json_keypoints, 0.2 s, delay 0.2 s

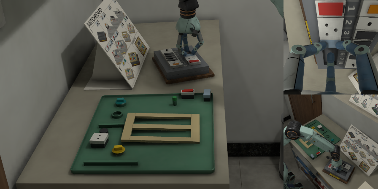R 380 -426 72, 3 -9 -100, 98 -21 5, 24, tips 0 -19 145, 17 11 146, -17 10 147. Base. Camera 293 1327 770, 15 -88 -45, -99 -12 -9
{"arm": {"points": [376.3, -415.7, 191.0, 359.1, -421.8, 70.4, 401.8, -430.8, 72.7], "thumb": [0.0, -19.2, 145.5], "index": [17.4, 10.7, 145.6], "middle": [-17.2, 10.0, 146.7]}, "base": [0.0, 0.0, 0.000]}

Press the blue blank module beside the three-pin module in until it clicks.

{"arm": {"points": [375.8, -415.2, 177.1, 358.1, -421.1, 56.5, 401.3, -430.2, 58.7], "thumb": [0.0, -20.4, 146.2], "index": [17.8, 10.2, 146.9], "middle": [-16.2, 9.0, 146.3]}, "base": [0.1, -0.1, 0.000]}
